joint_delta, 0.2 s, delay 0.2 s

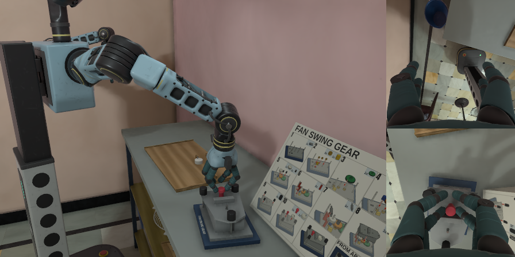R joints 27 105 -65 83 125 -59 -13, 300 -599 105, 7 20 -98, 94 -33 0, 6, tips 19 -12 129, 19 10 129, -19 17 131, -19 -17 131. L joints 114 89 -95 129 -78 104 -48, 342 333 298, 0 0 -100, 0 -100 0, 112, tips 19 66 131, 19 -66 131, -19 -66 131, -19 66 131. Torso joints 742. Base. Camera -240 -1246 555, 54 78 -31, 82 -57 -1

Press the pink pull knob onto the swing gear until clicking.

R501505503504500497502501t500499500i500500501m500493498r500507498 L500501500500500500500500 B500500500
